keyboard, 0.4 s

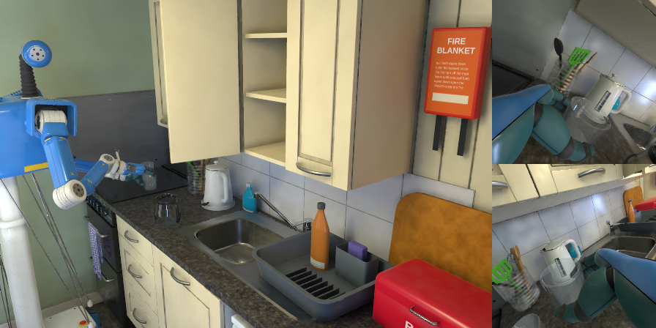R -504 639 2031, 30 50 81, 94 0 -35, 54, tips 15 12 124, 21 81 125, 4 80 125. L -530 736 2158, 73 34 -59, -63 0 -78, 62, tips 15 -8 124, 21 -86 125, 4 -85 125. Base. Camera 1766, 0 28 96, 100 2 0

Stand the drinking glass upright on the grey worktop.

R> x15 thumb 1 0 0 L> d22 f51 s62 e13 x15 thumb 1 0 1 index -1 0 0
